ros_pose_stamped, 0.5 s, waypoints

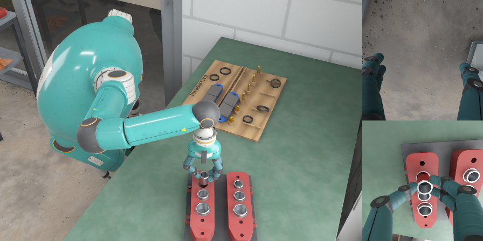R 352 -571 944, 1 0 -100, 99 -13 1, 18, tips 0 -17 145, 12 19 146, -12 19 146. L 85 353 217, 0 0 -100, 0 -100 0, 126, tips 0 75 145, 12 -74 147, -12 -74 147. Base. Camera 242 -1273 1812, 5 73 -68, 100 -7 0
right_pose: {position: {x: 0.3518, y: -0.5706, z: 0.9439}, orientation: {x: 0.751, y: 0.661, z: 0.005, w: 0.002}}
right_gripper: {position: 0.0184}
right_thumb: {thumb_x: 0.0000, thumb_y: -0.0166, thumb_z: 0.1451}
right_index: {index_x: 0.0115, index_y: 0.0191, index_z: 0.1461}
right_middle: {middle_x: -0.0115, middle_y: 0.0187, middle_z: 0.1462}
left_pose: {position: {x: 0.0852, y: 0.3534, z: 0.2172}, orientation: {x: -1.000, y: 0.000, z: 0.001, w: 0.002}}
left_gripper: {position: 0.1261}
left_thumb: {thumb_x: 0.0000, thumb_y: 0.0751, thumb_z: 0.1454}
left_index: {index_x: 0.0115, index_y: -0.0741, index_z: 0.1465}
left_middle: {middle_x: -0.0115, middle_y: -0.0741, middle_z: 0.1465}
base: {forward: 0.0000, left: 0.0000, turn_left: 0.000}

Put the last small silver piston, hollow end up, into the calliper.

right_pose: {position: {x: 0.3501, y: -0.5697, z: 0.9398}, orientation: {x: 0.750, y: 0.661, z: 0.000, w: 0.001}}
right_gripper: {position: 0.0039}
right_thumb: {thumb_x: 0.0000, thumb_y: -0.0022, thumb_z: 0.1389}
right_index: {index_x: 0.0115, index_y: 0.0072, index_z: 0.1421}
right_middle: {middle_x: -0.0115, middle_y: 0.0067, middle_z: 0.1422}
left_pose: {position: {x: 0.0851, y: 0.3535, z: 0.2171}, orientation: {x: -1.000, y: 0.000, z: 0.001, w: 0.002}}
